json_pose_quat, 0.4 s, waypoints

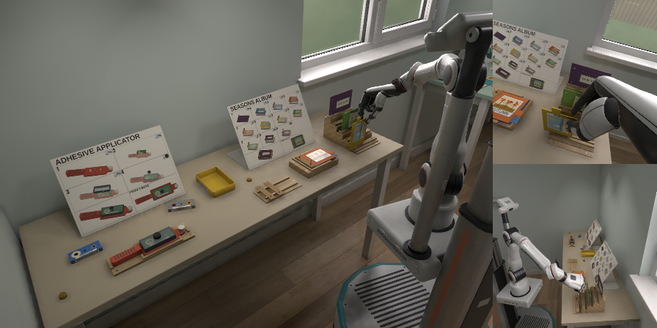R 570 -39 160, -4 38 -92, 98 21 5, 4, tips 21 48 177, 22 85 178, 9 62 106, -14 57 94, -31 56 84. Base. Camera -716 944 924, 80 -25 -54, -32 -95 -4
{"arm": {"position": [0.570, -0.039, 0.160], "rotation": [0.137, -0.611, -0.767, -0.140], "gripper": 0.004, "thumb": [0.021, 0.048, 0.177], "index": [0.022, 0.085, 0.178], "middle": [0.009, 0.062, 0.106], "ring": [-0.014, 0.057, 0.094], "little": [-0.031, 0.056, 0.084]}, "base": [0.000, 0.000, 0.000]}

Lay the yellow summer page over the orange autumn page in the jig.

{"arm": {"position": [0.564, -0.030, 0.145], "rotation": [0.121, -0.614, -0.765, -0.151], "little": [-0.030, 0.056, 0.084]}}
